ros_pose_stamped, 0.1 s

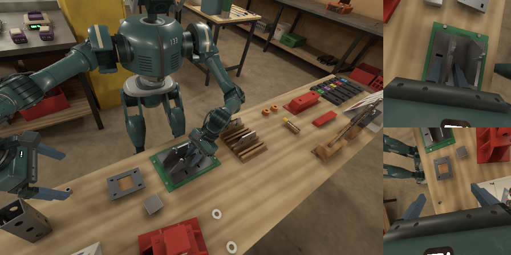R 526 -377 211, -5 48 -87, 100 8 -1, 110. L 502 0 48, 8 -50 -86, -99 -16 0, 28. Base. Camera 851 -211 651, -60 34 -72, 40 91 10
right_pose: {position: {x: 0.5264, y: -0.3774, z: 0.2106}, orientation: {x: -0.656, y: -0.712, z: -0.166, w: 0.188}}
right_gripper: {position: 0.1100}
left_pose: {position: {x: 0.5019, y: 0.0004, z: 0.0478}, orientation: {x: 0.735, y: -0.625, z: 0.200, w: 0.169}}
left_gripper: {position: 0.0279}
base: {forward: 0.0000, left: 0.0000, turn_left: 0.000}

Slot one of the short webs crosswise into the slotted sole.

right_pose: {position: {x: 0.5262, y: -0.3776, z: 0.2109}, orientation: {x: -0.656, y: -0.712, z: -0.166, w: 0.188}}
left_pose: {position: {x: 0.5019, y: 0.0004, z: 0.0538}, orientation: {x: 0.735, y: -0.625, z: 0.200, w: 0.169}}
